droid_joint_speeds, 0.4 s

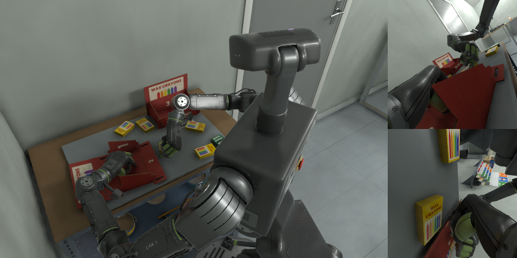R joints 41 39 -50 101 98 -72 -133, 426 -55 37, 45 62 -65, -88 44 -19, 0, tips 21 44 80, 17 48 124, 6 43 75, -10 41 66, -22 39 59. L joints 35 27 -37 76 115 -65 -77, 486 39 35, -1 -65 -76, -9 76 -65, 0, tips 21 -44 80, 18 -48 125, 6 -44 74, -10 -40 66, -22 -38 60. Torso joints 404. Base. Camera -108 555 902, 39 -63 -67, -85 -53 0

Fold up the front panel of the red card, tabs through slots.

[0.00, 0.01, -0.06, -0.05, 0.02, 0.05, -0.07, 1.00, 0.000, 0.000, 0.000, 0.000, 0.000, 0.000, 0.000, 0.000, 0.000, 0.000, 0.000, 0.000, 0.000, 0.000, 0.000, -0.05, -0.05, 0.01, -0.16, 0.01, -0.04, -0.17, 1.00, 0.000, 0.000, 0.000, 0.000, 0.000, 0.000, 0.000, 0.000, 0.000, 0.000, 0.000, 0.000, 0.000, 0.000, 0.000, 0.000, 0.000, 0.000, 0.000]
